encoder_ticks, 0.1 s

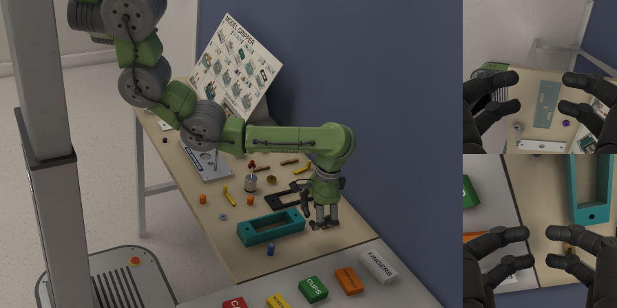R joints 35 6 36 58 136 125 21, 459 -460 99, -2 0 -100, 17 99 0, 16, tips 18 -18 130, 18 14 130, -18 14 130, -18 -14 130. L joints 57 -10 51 68 127 139 -104, 304 541 148, 0 0 -100, 99 12 0, 44, tips 18 30 131, 18 -30 131, -18 -30 131, -18 29 130. Torso joints 819. Base. Camera -224 -1238 1050, 38 70 -60, 90 -42 8
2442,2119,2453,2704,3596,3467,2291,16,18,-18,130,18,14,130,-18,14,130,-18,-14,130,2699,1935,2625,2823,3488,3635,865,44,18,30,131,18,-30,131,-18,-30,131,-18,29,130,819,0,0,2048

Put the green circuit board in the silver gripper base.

2380,2211,2367,2644,3657,3371,2351,14,18,-16,131,18,15,131,-18,15,131,-18,-15,131,2699,1935,2625,2823,3489,3635,865,44,18,30,130,18,-30,130,-18,-30,130,-18,30,130,819,0,0,2048
